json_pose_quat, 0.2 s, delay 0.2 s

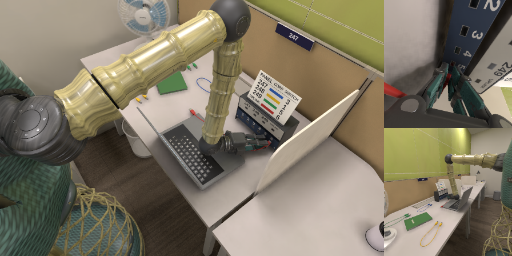R 490 -742 46, 42 -89 -17, 9 -14 99, 12. Base. Camera -178 -601 895, 61 15 -78, 25 -97 1
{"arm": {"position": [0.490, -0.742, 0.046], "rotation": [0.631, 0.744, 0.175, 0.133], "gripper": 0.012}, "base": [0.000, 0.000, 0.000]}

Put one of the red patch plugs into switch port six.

{"arm": {"position": [0.490, -0.742, 0.045], "rotation": [0.626, 0.735, 0.206, 0.160], "gripper": 0.004}}
